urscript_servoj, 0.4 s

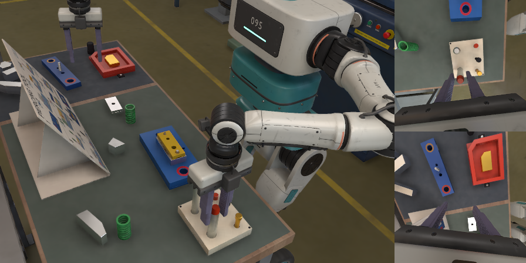R joints 116 54 -122 79 -73 83 129, 519 -400 978, 0 0 -100, -94 34 0, 78. L joints 101 59 -102 96 -84 88 -52, 478 337 949, 0 0 -100, -100 -4 0, 37. Torso joints 365. Base. Camera 830 757 1634, -43 -64 -64, -85 52 7
servoj([2.0291, 0.9441, -2.1272, 1.3740, -1.2748, 1.4506, 2.2553]) # right
rq_move(99) # right
servoj([1.7668, 1.0279, -1.7759, 1.6681, -1.4721, 1.5275, -0.9082]) # left
rq_move(181) # left
set_torso([0.365])
set_base([0.000, 0.000, 0.0000])

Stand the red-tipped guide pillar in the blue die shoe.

servoj([1.7662, 1.0342, -1.7746, 1.6759, -1.4765, 1.5216, -0.9056]) # left
rq_move(254) # left
set_base([0.000, 0.000, 0.0001])
